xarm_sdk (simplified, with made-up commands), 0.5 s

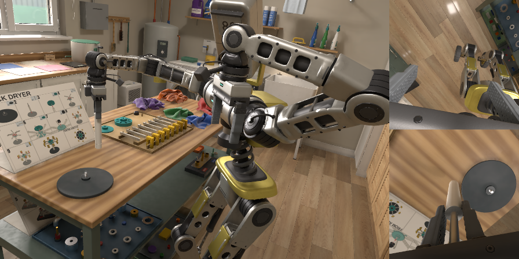R 498 -238 234, 0 0 -100, -17 99 0, 25. L 199 277 388, 0 0 -100, 0 -100 0, 110. Base. Camera 478 857 631, -31 -88 -37, -95 29 11
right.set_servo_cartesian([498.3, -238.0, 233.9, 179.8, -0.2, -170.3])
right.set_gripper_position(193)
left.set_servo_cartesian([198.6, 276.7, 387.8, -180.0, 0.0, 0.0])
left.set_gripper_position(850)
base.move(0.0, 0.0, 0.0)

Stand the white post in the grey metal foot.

right.set_servo_cartesian([532.3, -137.7, 225.9, 179.9, -0.1, -164.9])
right.set_gripper_position(11)
left.set_servo_cartesian([198.6, 277.0, 387.7, -180.0, 0.0, 0.0])
